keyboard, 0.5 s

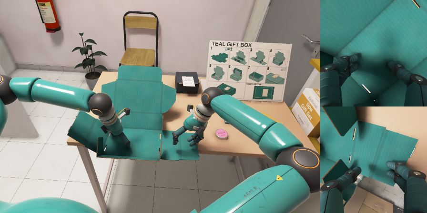R 115 617 500, -29 96 1, 92 27 29, 53, tips 0 -36 146, 12 35 147, -12 35 147. L -135 646 531, 17 97 20, 67 4 -74, 64, tips 0 41 146, 12 -40 147, -12 -41 147. Base. Camera 667, 2 66 75, 100 -4 0

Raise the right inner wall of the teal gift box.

R> d23 f5 s19 k3 e6 j4 z2 L> z3
